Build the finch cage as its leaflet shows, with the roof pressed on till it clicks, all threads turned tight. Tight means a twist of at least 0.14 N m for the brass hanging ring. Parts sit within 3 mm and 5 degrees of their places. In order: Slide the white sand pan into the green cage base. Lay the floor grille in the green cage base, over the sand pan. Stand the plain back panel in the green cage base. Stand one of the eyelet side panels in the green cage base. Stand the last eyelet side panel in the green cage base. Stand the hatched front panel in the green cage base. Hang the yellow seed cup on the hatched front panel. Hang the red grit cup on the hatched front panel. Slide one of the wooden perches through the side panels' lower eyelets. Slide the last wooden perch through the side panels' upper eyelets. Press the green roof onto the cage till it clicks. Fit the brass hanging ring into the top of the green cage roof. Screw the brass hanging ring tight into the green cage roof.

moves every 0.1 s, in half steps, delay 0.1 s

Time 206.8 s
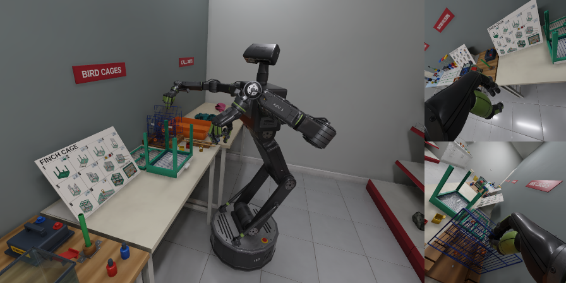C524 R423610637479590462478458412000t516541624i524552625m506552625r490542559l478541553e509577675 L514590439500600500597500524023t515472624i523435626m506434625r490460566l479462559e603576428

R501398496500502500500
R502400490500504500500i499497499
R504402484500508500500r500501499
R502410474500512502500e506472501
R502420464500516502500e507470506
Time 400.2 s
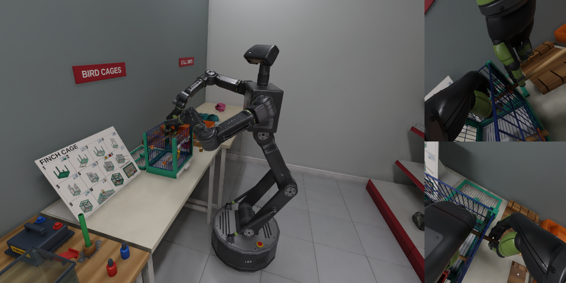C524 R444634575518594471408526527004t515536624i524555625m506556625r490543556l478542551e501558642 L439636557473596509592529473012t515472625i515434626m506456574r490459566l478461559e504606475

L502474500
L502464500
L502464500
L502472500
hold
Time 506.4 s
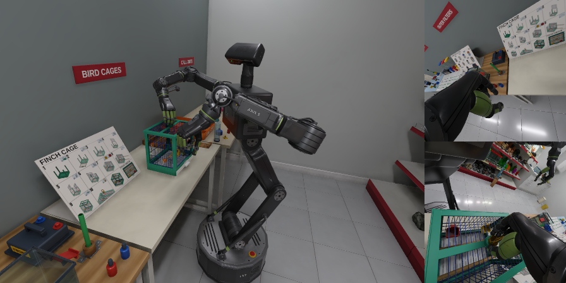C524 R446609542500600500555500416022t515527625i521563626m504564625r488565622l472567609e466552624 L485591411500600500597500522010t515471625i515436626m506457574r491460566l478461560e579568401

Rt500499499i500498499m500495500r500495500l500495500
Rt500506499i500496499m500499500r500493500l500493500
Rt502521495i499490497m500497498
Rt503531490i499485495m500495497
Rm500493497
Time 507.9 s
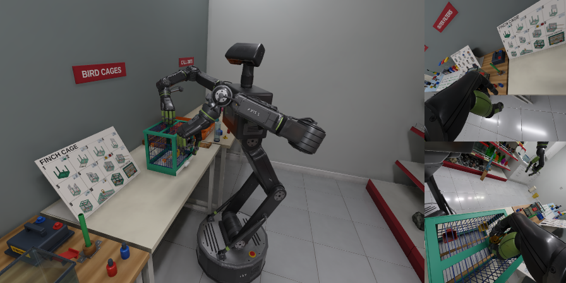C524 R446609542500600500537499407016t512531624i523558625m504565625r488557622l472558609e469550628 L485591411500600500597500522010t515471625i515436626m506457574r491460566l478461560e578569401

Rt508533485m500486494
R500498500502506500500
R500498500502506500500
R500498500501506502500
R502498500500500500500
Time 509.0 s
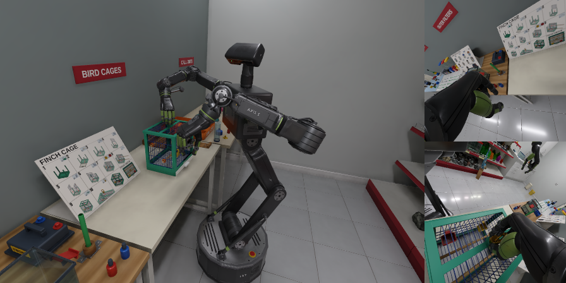C524 R446609542501600498533498406015t513532624i523558625m504565625r488557622l472558609e470551629 L485591411500600500597500522010t515471625i515436626m506457574r491460566l478461560e579568401

R504498501502508500500
R504498501501510502500
R504498501501510502500t511534485
R501498502500498500500
hold
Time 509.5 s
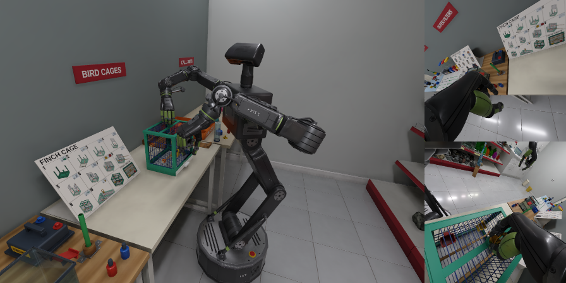C524 R446609542501600498530498405015t513532624i523558625m505566625r488557622l472558609e470551630 L485591411500600500597500522010t515471625i515436626m506457574r491460566l478461560e579568401

Rt512533485
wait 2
Rt508524491i497487495m500489496
Rt502507498i499496499m500497499
Rt500499500i500501500m500501500r500501500l500501500
Rt500497500i501503500m500504500r500504500l500504500
Rt500494500i501506500m500505500r500507500l500507500
Rt501484500i501519500m500515500r500517500l499517500
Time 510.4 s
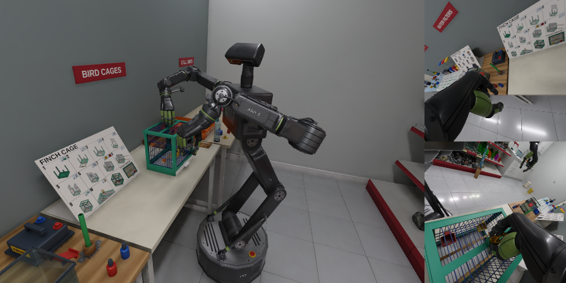C524 R446609542502600498531498405021t514529624i524561625m505568625r488559622l472560609e470551629 L485591411500600500597500522010t515471625i515436626m506457574r491460566l478461560e579568401

Rt501487500i498516500m500510500r500514500l498517500
Rt501492500i497510500m500504500r500513500l500513500
Rl501506500
Rl502502500
Rt500501500
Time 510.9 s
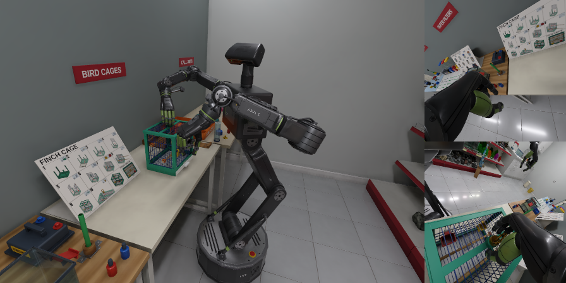C524 R446609542501600499530498405047t515515624i521577625m504577625r488578622l472580610e470551629 L485591411500600500597500522010t515471625i515436626m506457574r491460566l478461560e579568401

hold
hold
R502476500
R502450500
R501432502e509474498
R501426502t500501500i500499500r500499500l500499500e509470496
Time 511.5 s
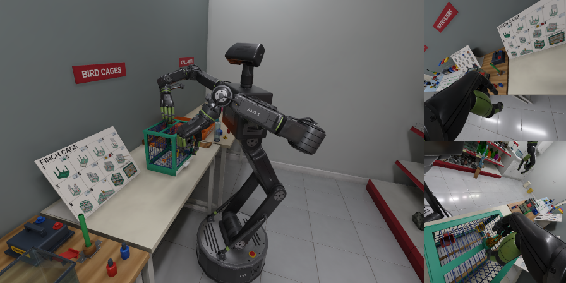C524 R446600541501600499530498405046t515516624i521577625m504577625r488578622l473580609e471548629 L485591411500600500597500522010t515471625i515436626m506457574r491460566l478461560e579568401

R502420500m500499500e510470494
R502420500e508472492
R501432502e506476491
R500452502
R501476502
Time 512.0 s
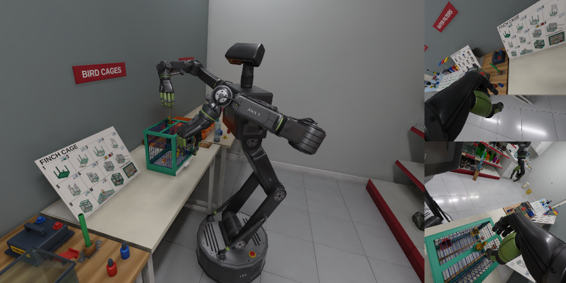C524 R446582541501600499531498405044t515517624i521576626m504576625r488577622l473579609e473541628 L485591411500600500597500522010t515471625i515436626m506457574r491460566l478461560e579569401

R501492502
hold
hold
hold
R515496522500506500500
R529494542500514500500
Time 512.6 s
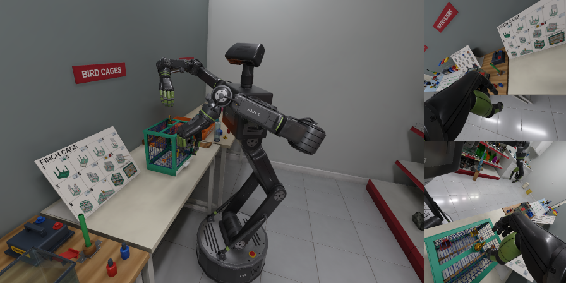C524 R447581542502600499529499404044t515517624i521576626m504576625r488577622l473579609e475541629 L485591411500600500597500522010t515471625i515436626m506457574r491460566l478461560e579569401

R543492563500520502500
R554492576500522500500e567522575
R557492581502524500500e573530575
R557492581502526500500e576544571
R557492581502526500500e573560564
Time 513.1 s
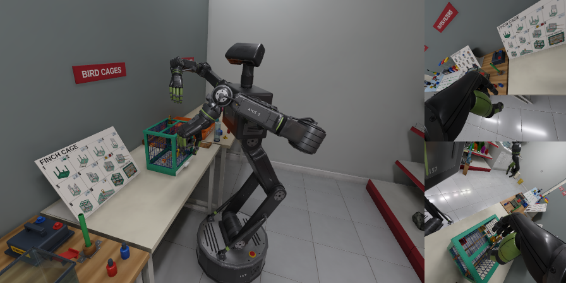C524 R460580562500600499508499400044t515517624i521576626m504576625r488577622l473579609e492549648 L486590411500600500597500522010t515471625i515436626m506457574r491460566l478461560e579569401

R557490579502526500500e571568556
R554490576502524500500
R549492571502522499500
R540494557502516499500
R528496539502512499500
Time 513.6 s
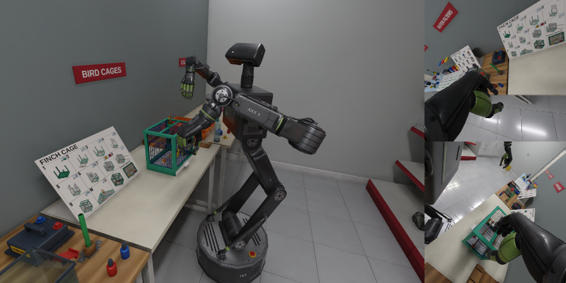C524 R473578581499600500487500401044t515517624i521576626m504576625r488577622l473579609e508568659 L486590412500600500597500522010t515471625i515436626m506457574r491460566l478461560e578569401

R514496520
hold
hold
R500498500500500500500
R500500502
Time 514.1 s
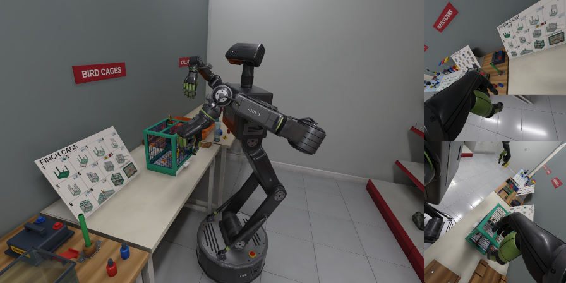C524 R475578583500600501484501401044t515517624i521576626m504576625r488577622l473579609e510570660 L485591411500600500597500522010t515471625i515436626m506457574r491460566l478461560e578569401

hold
hold
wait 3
R500498498
hold
hold
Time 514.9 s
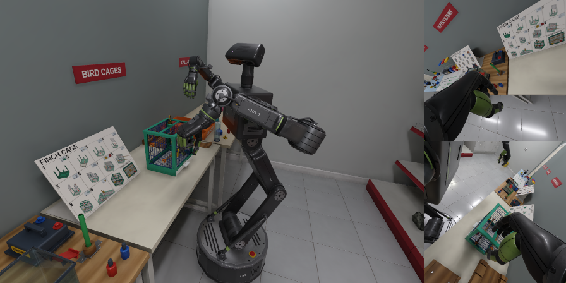C524 R475578583500600501484501401044t515517624i521576626m504576625r488577622l473579609e510570660 L485590411500600500597500522010t515471625i515436626m506457574r491460566l478461560e578569401

hold
hold
hold
hold
hold
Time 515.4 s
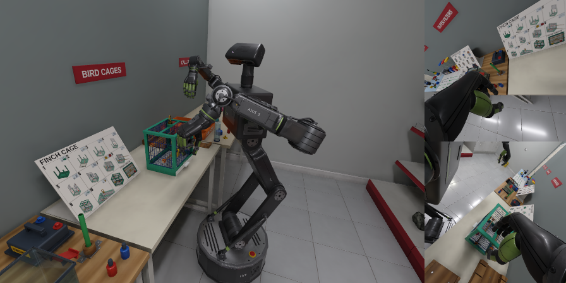C524 R475578583500600501484501401044t515517624i521576626m504576625r488577622l473579609e510570660 L486590411500600500597500522010t515471625i515436626m506457574r491460566l478461560e578569401

hold
hold
hold
hold
hold
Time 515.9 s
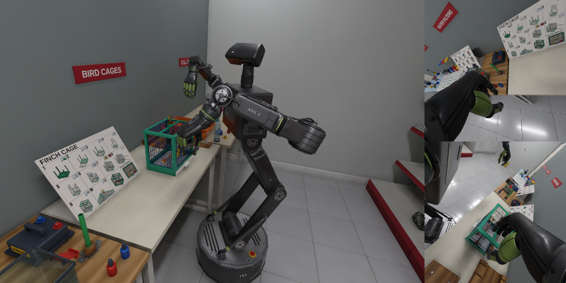C524 R475578583500600501484501401044t515517624i521576626m504576625r488577622l473579609e510570660 L486590411500600500597500522010t515471625i515436626m506457574r491460566l478461560e578569401

done
